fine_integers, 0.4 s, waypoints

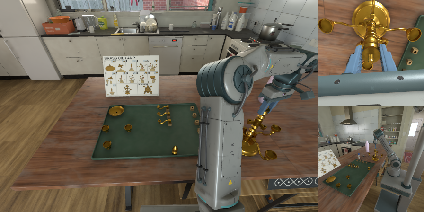R 452 -313 1135, 0 0 -100, -29 96 0, 29. Base. Camera 9 150 1542, 76 0 -65, -1 -100 0
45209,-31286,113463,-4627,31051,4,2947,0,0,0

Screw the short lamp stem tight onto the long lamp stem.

45212,-31292,113554,-4101,31169,-86,1946,-5,-5,-3
